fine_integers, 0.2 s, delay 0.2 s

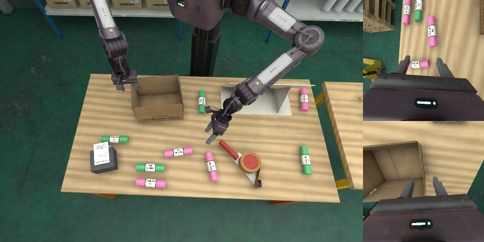R 527 -120 234, 0 0 -100, 59 -81 0, 50. L 533 343 187, 54 -19 -82, -79 -45 -42, 70. Base. Camera 898 418 1153, -35 -21 -91, -51 86 -1
52748,-12000,23415,29886,9658,-81,4959,53296,34271,18680,-24010,15665,-8759,7000,0,0,0

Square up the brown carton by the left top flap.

52792,-11877,18039,29886,9664,-77,4959,53348,34314,18623,-24012,15664,-8749,7000,-1,2,1
